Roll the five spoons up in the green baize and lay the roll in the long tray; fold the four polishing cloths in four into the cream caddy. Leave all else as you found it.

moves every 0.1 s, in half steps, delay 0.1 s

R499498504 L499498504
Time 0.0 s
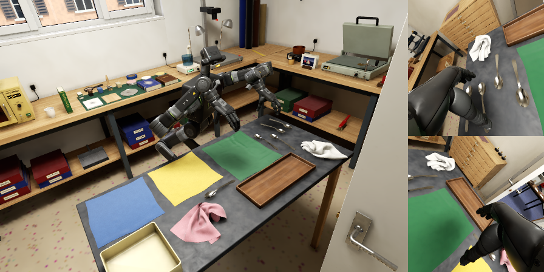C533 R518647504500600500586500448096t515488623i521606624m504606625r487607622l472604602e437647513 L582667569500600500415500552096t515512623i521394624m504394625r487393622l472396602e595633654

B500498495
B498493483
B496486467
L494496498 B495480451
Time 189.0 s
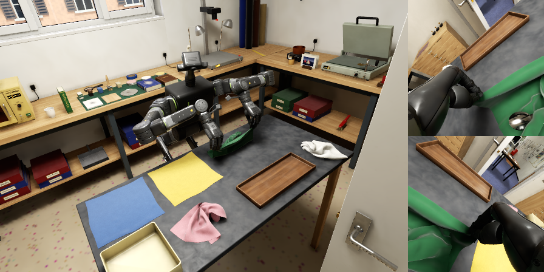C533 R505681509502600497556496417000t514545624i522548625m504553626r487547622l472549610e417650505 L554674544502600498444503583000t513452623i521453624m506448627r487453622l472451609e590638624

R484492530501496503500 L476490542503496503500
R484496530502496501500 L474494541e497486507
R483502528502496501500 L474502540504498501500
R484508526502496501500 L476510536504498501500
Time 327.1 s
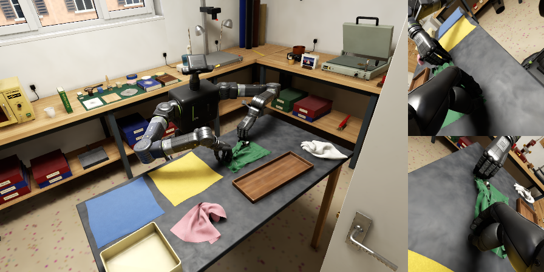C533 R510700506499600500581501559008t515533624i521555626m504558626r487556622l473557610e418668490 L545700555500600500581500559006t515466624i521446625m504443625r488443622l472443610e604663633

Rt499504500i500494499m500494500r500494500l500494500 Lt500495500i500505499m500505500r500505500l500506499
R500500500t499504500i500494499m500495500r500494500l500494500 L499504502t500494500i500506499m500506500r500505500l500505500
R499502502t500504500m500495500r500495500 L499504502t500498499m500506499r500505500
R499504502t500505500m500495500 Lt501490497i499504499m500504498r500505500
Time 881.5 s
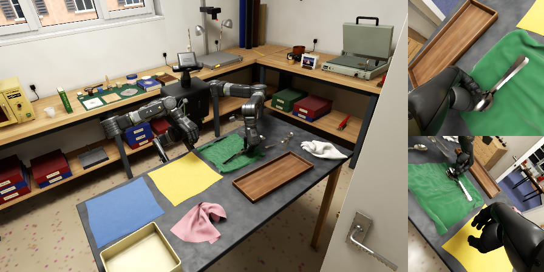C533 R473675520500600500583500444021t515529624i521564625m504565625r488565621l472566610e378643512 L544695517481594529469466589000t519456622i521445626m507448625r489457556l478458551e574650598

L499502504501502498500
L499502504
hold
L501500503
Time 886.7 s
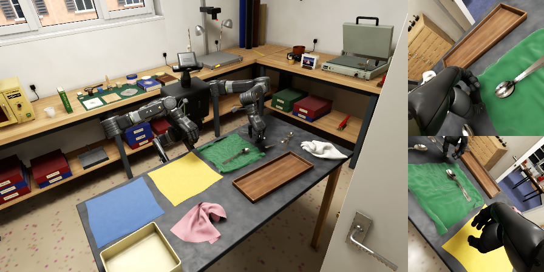C533 R473675520500600500583500444021t515529624i521564625m504565625r488565621l472566610e378643512 L556685527494599512453487587038t515480624i524426625m507426625r490460566l478461560e582643614

L514502531496534499500
L516502532496536499500
L516502532498536499500
L517500530498536499500
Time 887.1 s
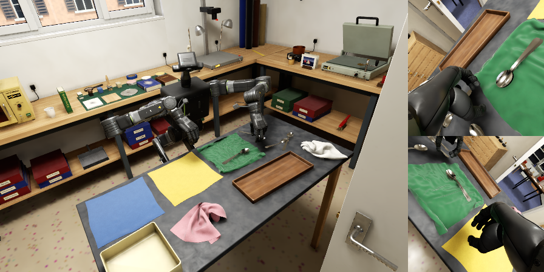C533 R473675520500600500583500444021t515529624i521564625m504565625r488565621l472566610e378643512 L559686532498599511477489597042t515482624i524424625m507425625r490460566l478461560e587647624

L514500531497536501500
L516500532496538500500
L516500532496536500500
L516502532497536501500
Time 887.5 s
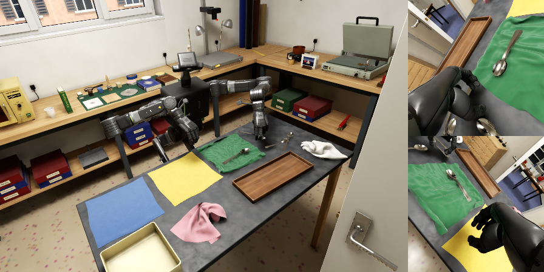C533 R473675520500600500583500444021t515529624i521564625m504565625r488565621l472566610e378643512 L562686537500600509498491600042t515482624i524424625m507425625r490460566l478461560e588649630

L515502529497536501500e506508534
L517502530497536501500
L516504532497536501500
L514506531497538501500
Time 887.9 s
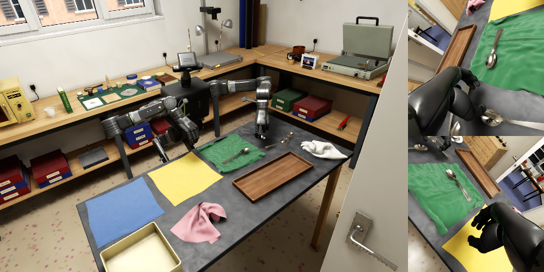C533 R473675520500600500583500444021t515529624i521564625m504565625r488565621l472566610e378643512 L565687543502600507523493597042t515482624i524424625m507425625r490460566l478461560e590651637

L512512530497538501500
L515516529497536501500
L513522528497536501500
L511522528497534501500
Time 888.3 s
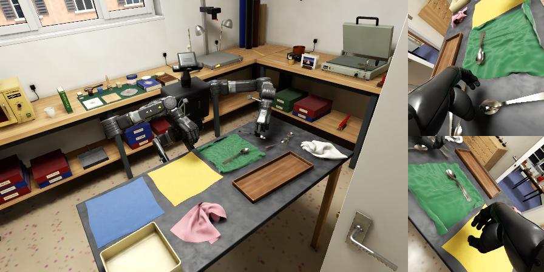C533 R473675520500600500583500444021t515529624i521564625m504565625r488565621l472566610e378643512 L568689548502600504546495588042t515482624i524424625m507425625r490460566l478461560e590655641

L509520522499528502500
L506516517500520500500
L502510511500514500500
hold
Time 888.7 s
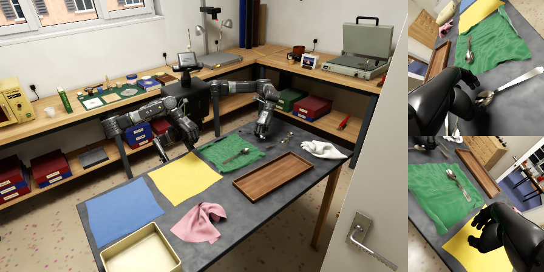C533 R473675520500600500583500444021t515529624i521564625m504565625r488565621l472566610e378643512 L570694553502600503563496578042t515482624i524424625m507425625r490460566l478461560e591658644

hold
L499498502
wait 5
L498498499
hold
hold
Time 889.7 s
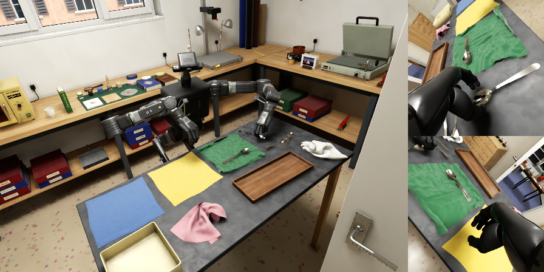C533 R473675520500600500583500444021t515529624i521564625m504565625r488565621l472566610e378643512 L570694553502600503565496576042t515482624i524424625m507425625r490460566l478461560e591659644

hold
L499500502
hold
L499504504
L499508504
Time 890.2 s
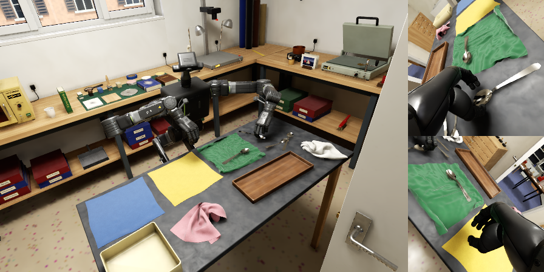C533 R473675520500600500583500444021t515529624i521564625m504565625r488565621l472566610e378643512 L570695553502600503565496576042t515482624i524424625m507425625r490460566l478461560e591659644

L499510502500502500500
L499512502
L499512502
L499512502
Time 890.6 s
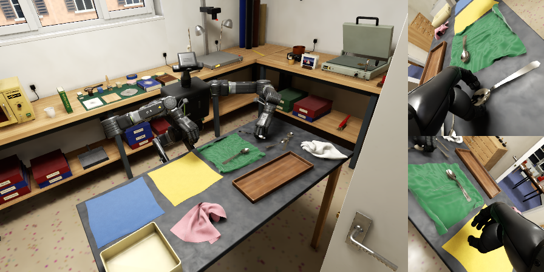C533 R473675520500600500583500444021t515529624i521564625m504565625r488565621l472566610e378643512 L570697553502600503566496575042t515482624i524424625m507425625r490460566l478461560e590660644

L499510502
L499510502
L499506502
L499504502
